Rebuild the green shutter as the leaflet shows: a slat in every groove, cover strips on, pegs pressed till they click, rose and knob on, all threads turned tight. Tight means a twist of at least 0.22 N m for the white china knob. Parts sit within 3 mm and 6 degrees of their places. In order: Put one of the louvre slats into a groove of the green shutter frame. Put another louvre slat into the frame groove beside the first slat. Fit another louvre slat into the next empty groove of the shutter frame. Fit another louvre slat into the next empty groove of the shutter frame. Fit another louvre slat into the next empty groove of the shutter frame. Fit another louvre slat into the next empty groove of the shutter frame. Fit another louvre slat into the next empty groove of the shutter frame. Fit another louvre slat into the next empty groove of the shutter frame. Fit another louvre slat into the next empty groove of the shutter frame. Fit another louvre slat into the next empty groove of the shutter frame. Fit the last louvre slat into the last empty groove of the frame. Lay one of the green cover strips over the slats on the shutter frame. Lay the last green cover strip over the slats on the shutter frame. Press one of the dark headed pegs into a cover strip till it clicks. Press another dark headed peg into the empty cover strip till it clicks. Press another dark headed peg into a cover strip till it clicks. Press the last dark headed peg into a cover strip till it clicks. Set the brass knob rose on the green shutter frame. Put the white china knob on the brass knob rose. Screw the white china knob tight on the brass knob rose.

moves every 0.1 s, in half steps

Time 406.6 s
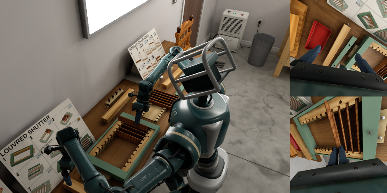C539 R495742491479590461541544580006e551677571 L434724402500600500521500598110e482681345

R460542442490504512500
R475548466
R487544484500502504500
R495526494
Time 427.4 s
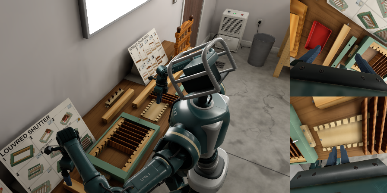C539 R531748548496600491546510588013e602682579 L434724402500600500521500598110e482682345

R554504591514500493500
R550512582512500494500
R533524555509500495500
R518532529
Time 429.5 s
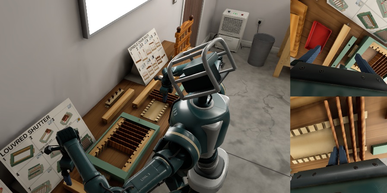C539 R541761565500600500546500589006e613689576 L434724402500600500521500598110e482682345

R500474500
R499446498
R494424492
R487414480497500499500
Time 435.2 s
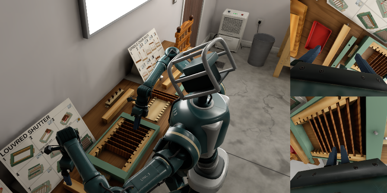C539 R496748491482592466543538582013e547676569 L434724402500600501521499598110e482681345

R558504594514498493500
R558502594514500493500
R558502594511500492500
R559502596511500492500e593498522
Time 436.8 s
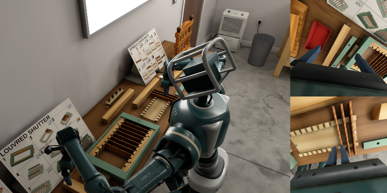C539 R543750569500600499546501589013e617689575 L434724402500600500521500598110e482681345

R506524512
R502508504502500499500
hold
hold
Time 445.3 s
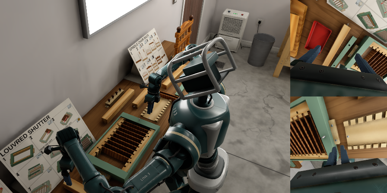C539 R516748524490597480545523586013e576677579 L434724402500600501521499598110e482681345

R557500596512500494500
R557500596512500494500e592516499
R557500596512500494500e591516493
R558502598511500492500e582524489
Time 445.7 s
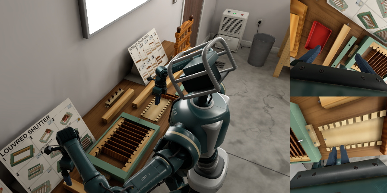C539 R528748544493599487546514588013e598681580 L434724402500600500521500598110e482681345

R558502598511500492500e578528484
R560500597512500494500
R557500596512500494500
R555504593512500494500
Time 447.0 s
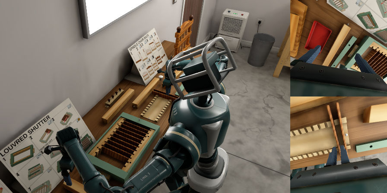C539 R547754576501600500547499589013e620690573 L434724402500600500521500598110e482681345

R500528500
R500534500
R500530500
R500516500
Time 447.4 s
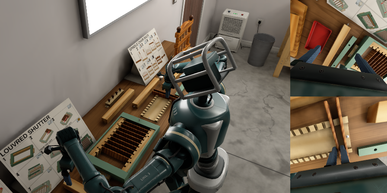C539 R547760576501600500546499589013e619690574 L434724402500600500521500598110e482681345

hold
R500500500
R500500500501500502487
hold
R500500500500500500500
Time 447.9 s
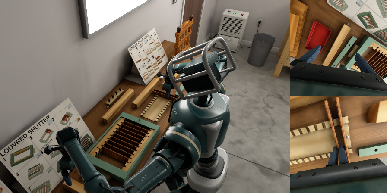C539 R547760576501600501547499589006e620690574 L434724402500600500521500598110e482681345

hold
hold
hold
R500474500
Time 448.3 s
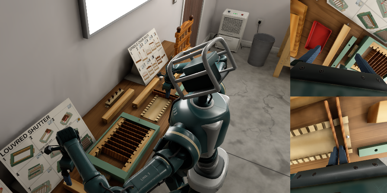C539 R547760576501600501546499589006e619690574 L434724402500600500521500598110e482681345

R499446498
R494422492498500501500
R486414478
R470434450495500503500
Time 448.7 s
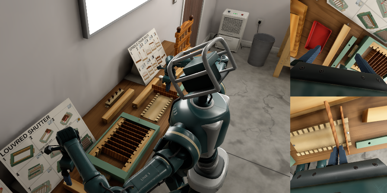C539 R544743573500600500547500588006e620689574 L434724402500600500521500598110e482681345

R453462423491500505500
R445486412489500506500
R442498406489500506500e436470520
R441502404488500506500e431462518
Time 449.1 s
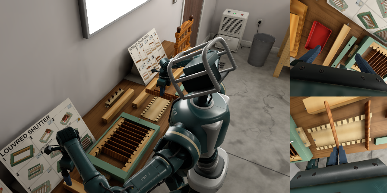C539 R533740553496600492546508588006e608684578 L434724402500600500521500598110e482681345

R441502404488500506500e422468516
R441502404488500506500e418470511
R441504404488500506500
R441502404489500506500
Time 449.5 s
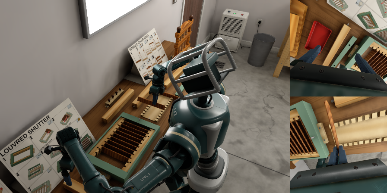C539 R522741535493599485546516587006e590677580 L434724402500600500521500598110e482682345

R441500404489500508500
R441502404489500508500
R442502406488500506500e406484484
R439500405488500506500e404484476
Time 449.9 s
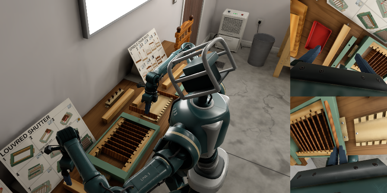C539 R508741511488596476545526585006e569673577 L434724402500600500521500598110e482681345

R439500405490500507500e406490470
R442502406490500507500e409496464
R440500407488500506500e412502458
R439500405488500506500e418504455
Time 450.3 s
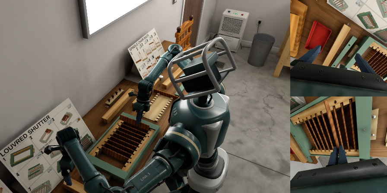C539 R496741490485594469544535583006e548672568 L434724402500600500521500598110e482681345

R440500407489500508500
R439500405490500507500
R439500405490500507500
R440502407489500508500
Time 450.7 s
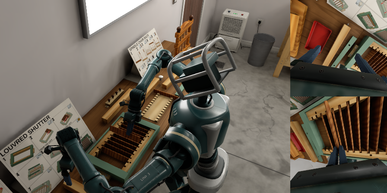C539 R484741469481590462542543580006e531674556 L434724402500600500521500598110e482681345

R442506411489500508500e442514436
R449522423493502508500
R457542439496502509500
R471548461497504508500
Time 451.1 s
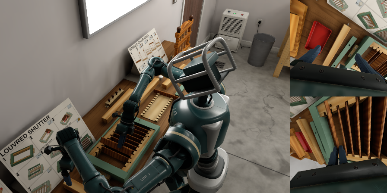C539 R474747453476587457540549577006e520679542 L434724402500600500521500598110e482681345

R484544482501504506500
R493526495
R497510499
hold
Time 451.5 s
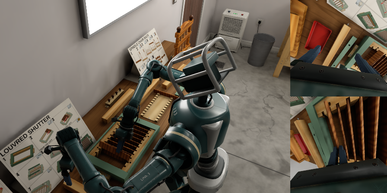C539 R473752451473587458540549577006e518682539 L434724402500600500521500598110e482681345

hold
R498506496
R498514492
R497518490
R497518490499500498500
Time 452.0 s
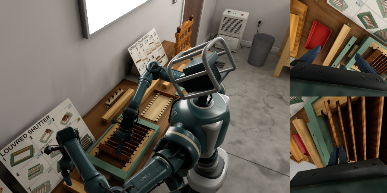C539 R473755450474587458540549577006e517683537 L434724402500600500521500598110e482681345

R493522490498498496500
R490526489495496496500
R491528487
R491526487
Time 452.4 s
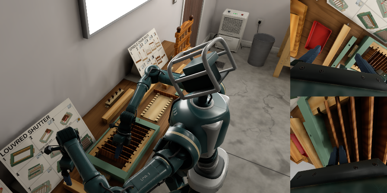C539 R471760447477587456540550577006e516688535 L434724402500600500521500598110e482681345

R495516491
hold
hold
R500502500502500499510
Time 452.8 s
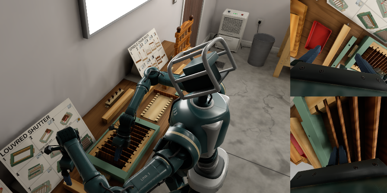C539 R470762446477587456540550577006e515690533 L434724402500600500521500598110e482681345

R500502500502500499507
R500500500500500500500
hold
R499496503
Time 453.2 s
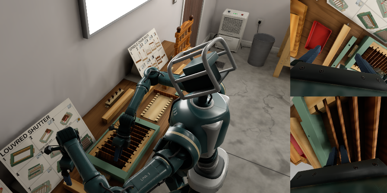C539 R470762446477587456540549577013e515690533 L434724402500600500521500598110e482681345

R505476509
R510452520
R521438536502500499500
R530436554504500498500
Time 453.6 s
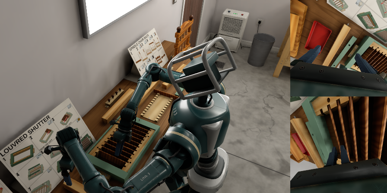C539 R472755449477587456540549577013e518684539 L434724402500600500521500598110e482681345

R542458573504500495500e543456561
R553486585508500494500e550470566
R558500594511498494500e558480569
R558502594511498494500
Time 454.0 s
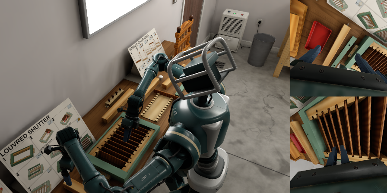C539 R482748466479589461542545579013e528677553 L434724402500600501521499598110e482681345

R559502596510500493500
R556502595510500493500
R556504595511500494500e574490551
R559502596511500494500e581488548
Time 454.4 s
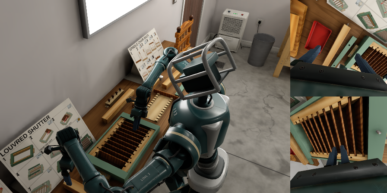C539 R495748490483593468543536583013e544675567 L434724402500600501521499598110e482681345

R559502596511500494500e586496543
R557502596510500493500e590502539
R557502596511500492500e591502531
R556500595512500494500e595504527
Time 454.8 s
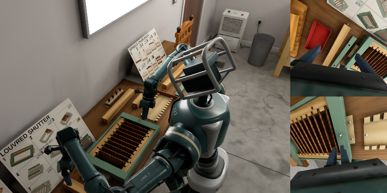C539 R508748511487596475545528585013e564674576 L434724402500600500521500598110e482681345

R559500596511500494500e601508521
R559502596511500494500
R558502598511500494500
R558502598511500492500
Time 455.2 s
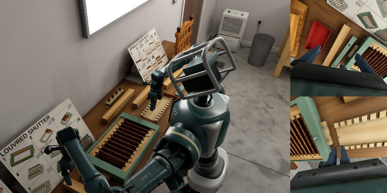C539 R520748531490598482545520587013e587678580 L434724402500600500521500598110e482681345

R558500598511500492500
R557500596512500494500
R557500596511500494500
R556500599511500494500
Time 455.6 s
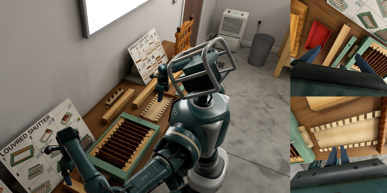C539 R532748552495599489546512588013e607684578 L434724402500600500521499598110e482681345

R557500601512500494500
R557500596511500492500
R555504593510500493500
R551510584511500494500
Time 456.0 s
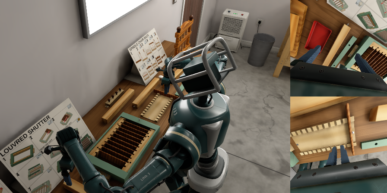C539 R544748573499600497546504589013e620690574 L434724402500600500521500598110e482681345

R535524558
R518532531505500497500
R506524512
hold
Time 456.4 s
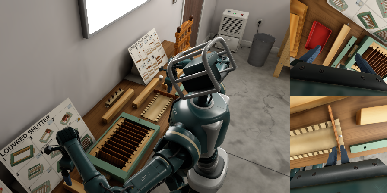C539 R549753581501600500546499589013e623691572 L434724402500600500521500598110e482681345

hold
hold
R498514501
R498530501
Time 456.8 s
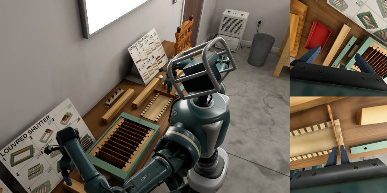C539 R549755581501600501546499589013e623691572 L434724402500600500521500598110e482681345

R500534500
R502528499
R500516500
R500506500
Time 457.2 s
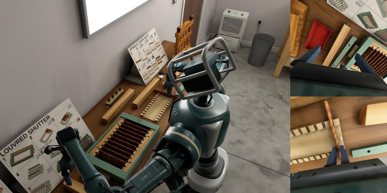C539 R549760581501600501546499589013e622691573 L434724402500600500521500598110e482681345

hold
R500500500500500500487
hold
hold
hold
